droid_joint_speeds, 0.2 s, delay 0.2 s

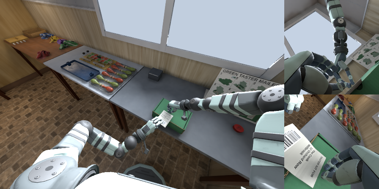R joints 117 18 15 97 -17 -7 -62, 526 -100 98, -2 9 -100, 56 83 6, 3, tips 13 31 105, 18 47 106, 3 47 105, -11 47 102. L joints 47 32 60 111 -70 6 -145, 407 -36 123, 66 -62 -43, -32 29 -90, 25, tips 13 -21 104, 18 -58 105, 3 -58 105, -10 -58 102. Torso joints 767. Base. Camera 131 15 697, 64 14 -76, 21 -98 0

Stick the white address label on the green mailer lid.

[-0.11, 0.00, 0.00, -0.20, -0.03, -0.10, 0.00, 0.96, 0.000, 0.000, 0.000, 0.000, 0.000, 0.000, 0.000, 0.000, 0.000, 0.000, 0.000, 0.000, 0.05, -0.10, 0.04, -0.21, 0.11, 0.07, 0.17, 0.70, 0.000, 0.000, 0.000, 0.000, 0.000, 0.000, 0.000, 0.000, 0.000, 0.000, 0.000, 0.000, 0.000, 0.000, 0.000, 0.00]
